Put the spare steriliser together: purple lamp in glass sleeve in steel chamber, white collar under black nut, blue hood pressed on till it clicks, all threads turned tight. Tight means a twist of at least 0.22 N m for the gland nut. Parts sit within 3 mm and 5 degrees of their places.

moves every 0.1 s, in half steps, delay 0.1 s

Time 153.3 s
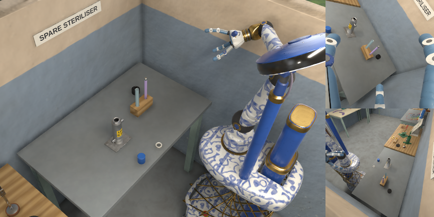C547 R570739575409542499493488599142t500418647i571541647m429541647e627714494

hold
R500494500
R500480500e500482500
R500464500e500464500
R500454500e500456500
R500452500e500458500
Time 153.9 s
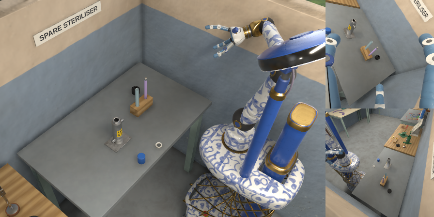C547 R570733575409542499493488599142t500418647i571541647m429541647e627710494

R500454500e500458500
R500466500e500458500
R500484500e500470500
hold
hold
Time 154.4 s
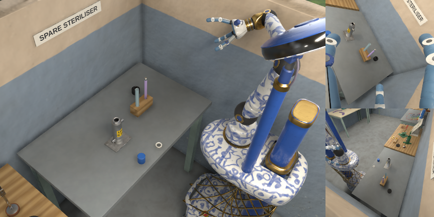C547 R570725574409542498493488599142t500418647i571541647m429541647e627699494

hold
hold
hold
B505501500
B514502500
R495500503 B524504500
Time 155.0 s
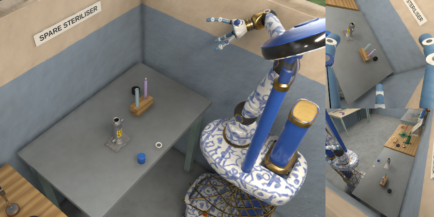C547 R569725575409542499493488599142t500418647i571541647m429541647e626699494

B532506500
B537507500
B538507500
B536506500
B530505500
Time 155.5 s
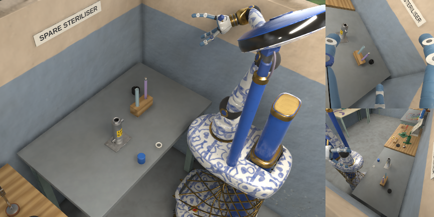C547 R551725584409542499493488599142t500418647i571541647m429541647e610699502

B522504500
B510502500
hold
hold
hold
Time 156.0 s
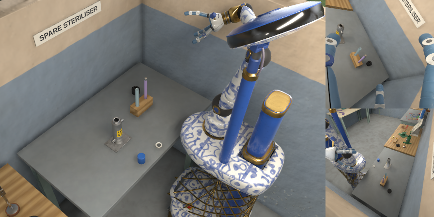C547 R545725587409542499493488599142t500418647i571541647m429541647e602699506

hold
hold
R492502500503496497500t500502500i499499500m501499500
R480508498506492494500t500507500i494497500m506497500
R465518498510484488500t500512500i490494500m510494500
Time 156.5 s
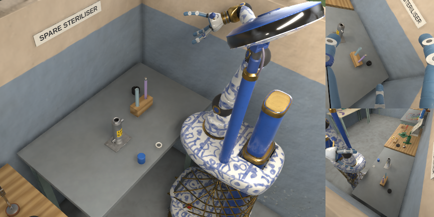C547 R543725587410544497490486599142t500419647i570540647m430540647e601699507

R451528497513478483500t500511500i490495500m510495500
R442538497517476480500t500509500i491495500m509495500
R439546496517474478500t500506500i491495500m509495500
R439554496517474478500t500505500i491494500m509494500
R437560495517474478500t500505500i491495500m509495500
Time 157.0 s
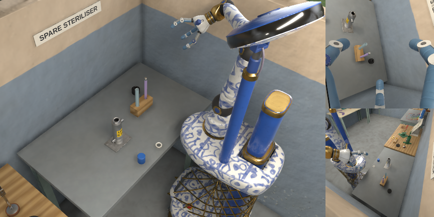C547 R529736585421560486466477591113t500435647i555532647m445532647e596698513

R437566493517474478500t500506500i491495500m509495500
R437570493517474478500t500507500i491495500m509495500
R437574495517476478500t500508500i490494500m509494500
R437576495518476481500t500508500i490494500m510494500
R437580493518474481500t500508500i490494500m510494500
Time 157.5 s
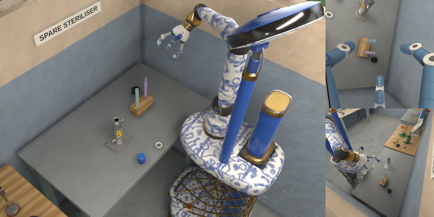C547 R512756584440577479440473575085t500445647i541524647m458524647e585697522

R439580494519474479500t500508500i489494500m511494500
R441580495519474479500t500509500i489494500m511494500
R441580495517474478500t500512499i495497499m505497499
R441578495517474478500t500512499i496497499m505497499
R443576495519474479500t500512500
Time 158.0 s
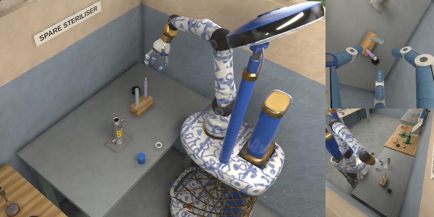C547 R496779582462591480418477552055t500459647i528517647m471516647e569699530

R447572494518476481500t500505499i489494497m511494497
R449568495518476481500t500501500i499500500m501500500
R449564495519474479500t500502500i499500500m501499500
R454556494519474479500t500512497i490494496m510494496
R458550493518474481500t500501500i503501501m497501501
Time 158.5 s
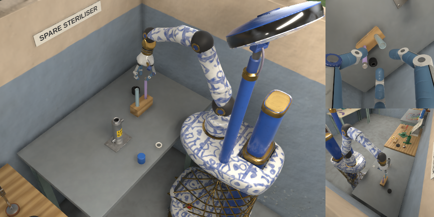C547 R482798581486598490404489526043t500468646i524514646m476514646e549706535

R464540495516478482500t500499501
R474528496512484487500
R484516497509490492500t500499501
R494506498506494495500i501501500
hold
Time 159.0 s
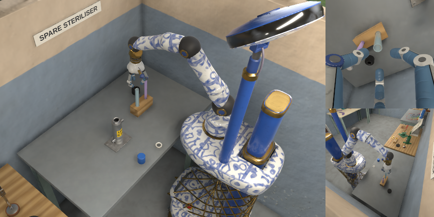C547 R475807580500600500400500509045t500469647i526515647m474515647e537713535

hold
R500498500
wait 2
R502506501t500502500i499500500m501500500
R502514501t500505499i495497499m505497499
R504526499t500502500i499499500m502499500
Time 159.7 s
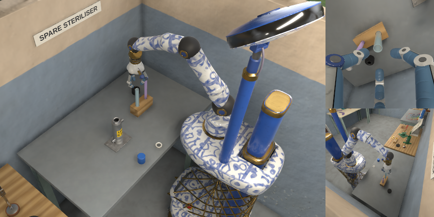C547 R475808580500600500400500509044t500471647i526515646m474515647e536713535

R506536500t500502499i498498499m503499499
R506538500t500507498i492495497m508495497
R506538500t500501500i500500501m500500501
R502532501t500502500i497499500m503498500
R500524500t500499502i502501502m498501502e488508498
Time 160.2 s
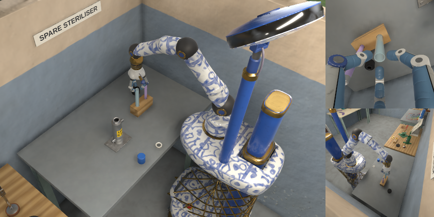C547 R477817580500600500400500509032t500476646i521512645m480512646e534715536

R500514500t500503501i497499501m503498501e493504496
R502506501t500504501m503498501e498502499
R502502501t500505500i496498500m504498500
Rt500506500i495497500m505497500
Rt500506500m505497500
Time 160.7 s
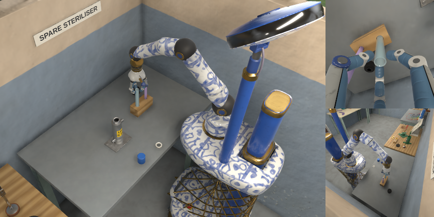C547 R477820580500600500400500509025t500480647i518511647m482510647e532716536

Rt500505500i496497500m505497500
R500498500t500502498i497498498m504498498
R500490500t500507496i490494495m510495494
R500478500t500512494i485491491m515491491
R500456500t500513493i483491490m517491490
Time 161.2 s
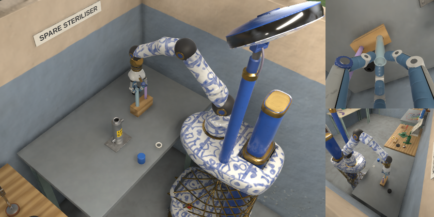C547 R477819580500600500400500509018t500484646i516509647m486508647e533716536

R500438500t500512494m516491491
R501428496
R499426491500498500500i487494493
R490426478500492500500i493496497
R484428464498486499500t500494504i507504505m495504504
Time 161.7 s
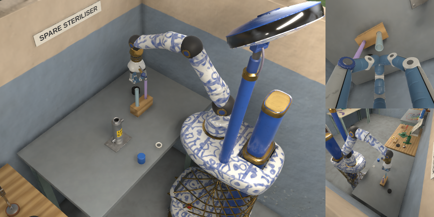C547 R476801578499600501400499508000t500492642i506503641m494503642e539711533

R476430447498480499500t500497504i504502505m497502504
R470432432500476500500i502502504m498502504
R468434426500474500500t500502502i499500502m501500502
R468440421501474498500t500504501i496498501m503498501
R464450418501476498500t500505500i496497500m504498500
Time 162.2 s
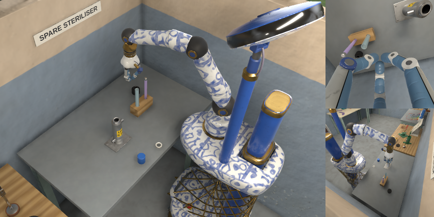C547 R469782561499600500401500487005t500490647i509506647m491505647e543707528

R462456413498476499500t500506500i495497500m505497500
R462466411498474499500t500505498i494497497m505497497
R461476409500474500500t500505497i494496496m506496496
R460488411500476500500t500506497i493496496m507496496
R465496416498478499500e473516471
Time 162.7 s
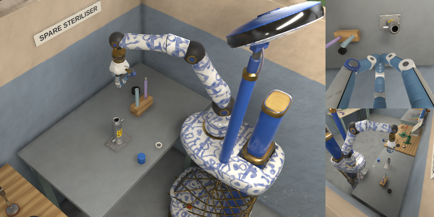C547 R459772537500600501407500464000t500493647i507504647m494504647e540709521

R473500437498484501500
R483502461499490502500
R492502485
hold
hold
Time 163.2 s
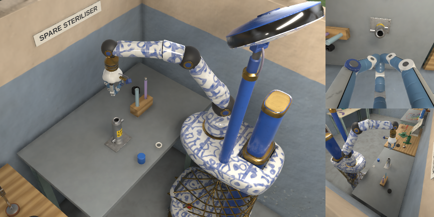C547 R453773525500600501411500453000t500493647i507504647m494504647e535712516

R502498501m506496497
hold
Rt500505498
R503502505499500502500t500502498i496498497m504498497
R507508512500502506500t500491499i506503499m494504499
R513516527502504515500t500483499i516509499m483510499
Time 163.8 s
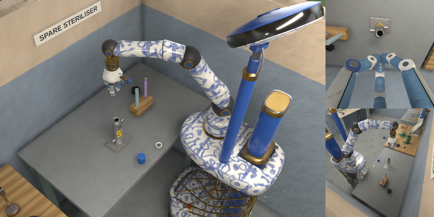C547 R453773525499600500411499454000t500493647i507504647m494504648e536711517

R522524544503504524500t500481499i519511500m480512500
R529530557505506531500t500483500m484509500
R530534559507508533500
R531536562507508533500t500496500m497501500
R534540567509508532500t500499500
